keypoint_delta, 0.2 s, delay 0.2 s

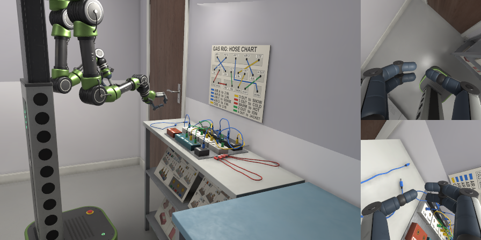R -86 334 1742, 82 42 38, 52 -84 -19, 13, tips 0 -15 127, 12 15 129, -12 16 129. L -513 276 1958, -9 94 33, 87 24 -43, 16, tips 0 17 130, 12 -16 131, -12 -16 130. Base. Camera 1334, 1 24 97, 100 -3 0

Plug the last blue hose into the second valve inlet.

R515518484488488534476473558t500498503i500501502m500500502 L500500500504501498496499502t500500500i500501500m500501500 B500500500
